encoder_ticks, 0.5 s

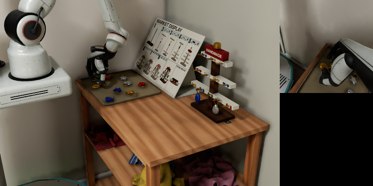R joints -14 37 124 -102 -51 54, 390 227 38, -14 0 -99, -14 99 2, 25, tips 24 34 155, 24 98 157, 9 62 105, -14 57 94, -30 55 85. Torso joints 567. Camera -146 -1335 726, 41 81 -42, 89 -45 -1
1894,2469,3458,882,1468,2666,25,24,34,155,24,98,157,9,62,105,-14,57,94,-30,55,85,567

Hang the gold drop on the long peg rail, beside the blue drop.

1895,2493,3444,884,1467,2648,25,24,35,154,24,99,156,9,62,105,-14,58,93,-30,55,85,567
